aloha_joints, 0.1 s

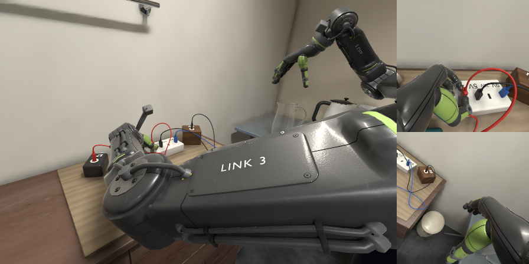R joints 70 67 -32 124 -105 103 -135, 412 -304 314, 0 0 -100, 100 0 0, 96, tips 15 -12 123, 21 106 124, 4 106 125, -13 107 122, -28 104 102. L joints 57 27 -57 52 90 -33 23, 694 133 57, 9 -74 -66, -99 -12 0, 5, tips 20 -32 106, 18 -60 108, 6 -45 62, -10 -43 56, -22 -42 51. Torso joints 402. Base. Camera 125 431 378, 67 -64 -38, -67 -74 5
[1.002, 0.476, -0.993, 0.911, 1.574, -0.569, 0.398, 0.05, 0.020, -0.032, 0.106, 0.018, -0.060, 0.108, 0.006, -0.045, 0.062, -0.010, -0.043, 0.056, -0.022, -0.042, 0.051, 1.219, 1.164, -0.557, 2.165, -1.826, 1.803, -2.357, 1.00, 0.015, -0.012, 0.123, 0.021, 0.106, 0.124, 0.004, 0.106, 0.125, -0.013, 0.107, 0.122, -0.028, 0.104, 0.102, 0.402, 0.000, 0.000, 0.000]

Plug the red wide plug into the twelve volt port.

[0.987, 0.466, -0.994, 0.896, 1.575, -0.563, 0.384, 0.00, 0.020, -0.056, 0.091, 0.024, -0.037, 0.091, 0.006, -0.045, 0.062, -0.011, -0.043, 0.055, -0.021, -0.042, 0.051, 1.221, 1.162, -0.559, 2.161, -1.827, 1.804, -2.358, 1.00, 0.015, -0.012, 0.123, 0.021, 0.106, 0.124, 0.004, 0.106, 0.125, -0.013, 0.107, 0.122, -0.028, 0.104, 0.102, 0.402, 0.000, 0.000, 0.000]
